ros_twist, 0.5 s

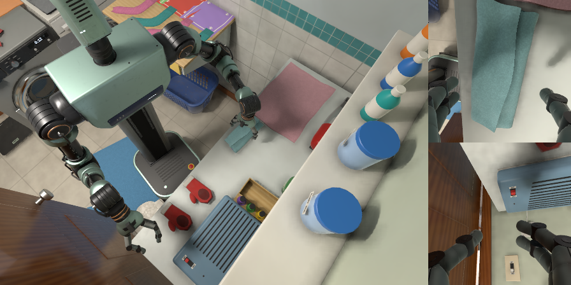R 511 -260 1093, 76 0 -64, 0 100 0, 45, tips 0 -32 145, 12 31 146, -12 30 146. L 356 362 925, 2 -1 -100, 98 20 2, 112, tips 0 65 146, 12 -64 147, -12 -64 147. Base. Camera 647 -76 2033, -28 24 -93, 64 77 0

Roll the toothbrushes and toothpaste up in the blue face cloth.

right_twist: {linear: {x: 0.000, y: 0.000, z: 0.000}, angular: {x: 0.00, y: 0.00, z: 0.00}}
right_gripper: {position: 0.045}
right_thumb: {thumb_x: 0.000, thumb_y: 0.000, thumb_z: 0.000}
right_index: {index_x: 0.000, index_y: 0.000, index_z: 0.000}
right_middle: {middle_x: 0.000, middle_y: 0.000, middle_z: 0.000}
left_twist: {linear: {x: -0.004, y: -0.001, z: -0.006}, angular: {x: 0.02, y: 0.04, z: -0.11}}
left_gripper: {position: 0.115}
left_thumb: {thumb_x: 0.000, thumb_y: 0.000, thumb_z: 0.000}
left_index: {index_x: 0.000, index_y: 0.000, index_z: 0.000}
left_middle: {middle_x: 0.000, middle_y: 0.000, middle_z: 0.000}
cmd_vel: {linear: {x: 0.000, y: 0.000}, angular: {z: 0.000}}
